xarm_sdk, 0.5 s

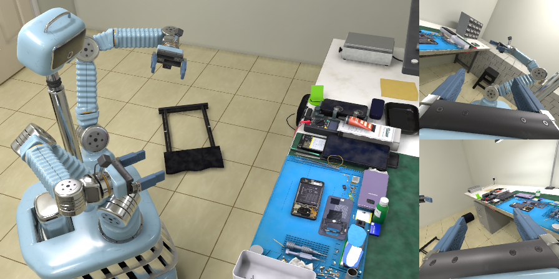R 141 -394 207, 98 20 -7, 20 -98 0, 94. L 353 53 207, -38 -92 -8, -89 34 29, 94. Camera -69 -1319 1040, 30 72 -63, 91 -40 -3
right.set_servo_cartesian([140.7, -393.7, 206.7, 178.7, -85.9, 12.8])
right.set_gripper_position(850)
left.set_servo_cartesian([353.3, 53.2, 206.7, 105.3, -72.5, -37.0])
left.set_gripper_position(850)

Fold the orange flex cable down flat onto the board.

right.set_servo_cartesian([140.3, -394.4, 219.6, 178.3, -86.0, 13.3])
left.set_servo_cartesian([352.9, 52.7, 220.5, 105.2, -72.5, -36.9])
